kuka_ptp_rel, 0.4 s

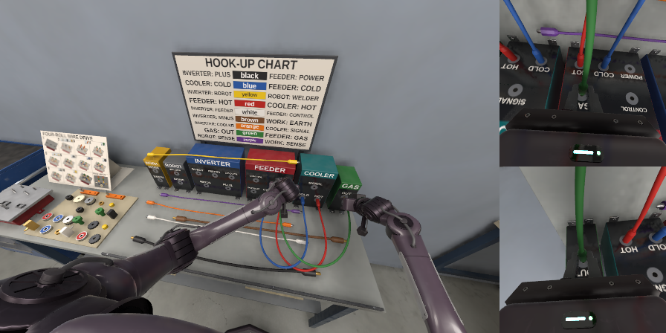R joints 26 22 -14 76 -33 -47 41, 697 -241 997, 66 10 -74, -15 99 0, 15. L joints 34 12 -49 84 10 -75 47, 651 49 1037, 66 11 -74, -16 99 0, 16. Torso joints 889. Base. Camera 139 26 1607, 71 24 -66, 32 -95 0

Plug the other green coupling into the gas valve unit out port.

R: PTP_REL {A1 4.02, A2 -1.47, A3 -1.41, A4 -5.82, A5 1.33, A6 1.18, A7 -1.85}
R: GRIP(0.0)
L: PTP_REL {A1 1.46, A2 -2.15, A3 2.23, A4 -4.77, A5 -1.54, A6 2.17, A7 -0.96}
L: GRIP(0.0)
SET_base({forward -0.3, left -0.2, turn_left -0.01})
